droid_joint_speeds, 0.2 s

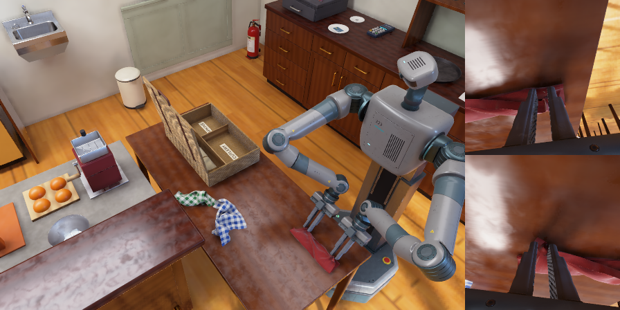R joints 82 10 -125 128 33 -90 131, 480 -27 22, 56 0 -83, 0 100 -1, 17. L joints 83 30 -128 137 -157 85 -56, 486 148 31, 56 0 -83, 0 100 0, 17. Torso joints 783. Base. Camera 1258 499 1403, -39 -58 -71, -82 57 -1

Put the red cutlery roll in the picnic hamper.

[0.12, 0.11, 0.19, 0.08, 0.50, 0.26, -0.18, 0.82, 0.00, 0.14, 0.25, 0.08, 0.51, -0.15, -0.26, 0.82, 0.003, 0.000, 0.000, 0.00]
